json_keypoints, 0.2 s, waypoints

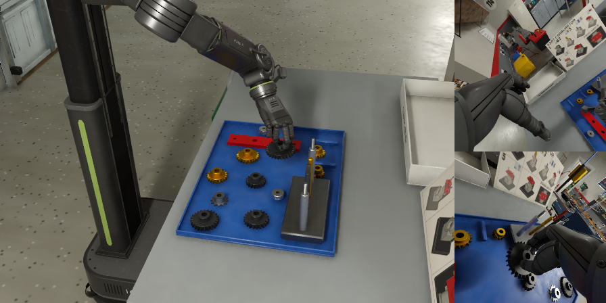R 520 -288 98, 3 -3 -100, 66 -75 4, 17, tips 13 24 104, 20 53 105, 5 54 105, -8 35 47, -18 35 43. L 500 -102 486, 0 0 -100, -100 0 0, 81, tips 13 10 103, 18 -89 104, 3 -90 105, -11 -90 102, -24 -88 86. Base. Camera 644 -1302 797, -20 79 -58, 98 22 -4
{"right": {"points": [516.5, -284.7, 218.0, 507.6, -274.1, 97.4, 531.8, -301.8, 98.8], "thumb": [12.7, 24.3, 104.2], "index": [20.0, 53.2, 105.1], "middle": [4.7, 54.2, 105.1], "ring": [-8.2, 35.3, 47.3], "little": [-18.2, 34.6, 42.7]}, "left": {"points": [500.7, -102.1, 605.8, 450.1, -101.9, 485.9, 550.7, -102.0, 485.7], "thumb": [12.7, 10.3, 103.3], "index": [17.7, -89.0, 104.3], "middle": [3.3, -89.5, 105.2], "ring": [-10.5, -90.1, 102.1], "little": [-23.7, -87.9, 85.7]}, "base": [0.0, 0.0, 0.000]}

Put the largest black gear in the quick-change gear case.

{"right": {"points": [529.3, -331.0, 261.9, 526.0, -325.0, 141.6, 537.6, -344.1, 142.4], "thumb": [14.0, 41.2, 98.4], "index": [18.7, 45.2, 102.4], "middle": [4.6, 45.7, 101.6], "ring": [-8.2, 35.5, 47.3], "little": [-18.2, 35.5, 42.8]}, "left": {"points": [500.5, -102.3, 605.9, 449.9, -102.1, 486.0, 550.5, -102.1, 485.7]}, "base": [0.1, -0.2, 0.000]}
